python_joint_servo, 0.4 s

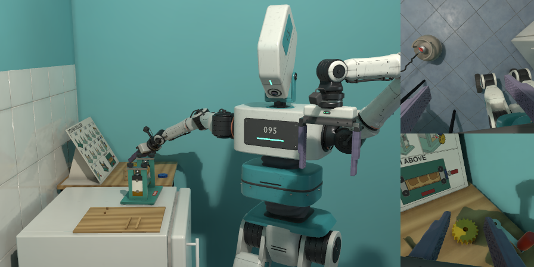R joints 93 135 -124 46 -93 12 26, -220 -956 43, -12 -81 -57, -99 15 0, 58. L joints -12 137 35 111 -42 87 -140, 353 263 298, 0 0 -100, 0 -100 0, 128. Torso joints 355. Base. Camera 1494 613 607, -82 -55 -18, -55 83 -1
right.servo_j([1.629, 2.360, -2.163, 0.809, -1.615, 0.208, 0.460])
right.gripper.move(0.058)
left.servo_j([-0.203, 2.389, 0.617, 1.933, -0.726, 1.525, -2.451])
left.gripper.move(0.128)
torso.move(0.355)
base.move(0.000, 0.000, 0.000)

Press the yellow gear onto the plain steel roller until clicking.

right.servo_j([1.716, 2.338, -2.226, 0.746, -1.619, 0.184, 0.443])
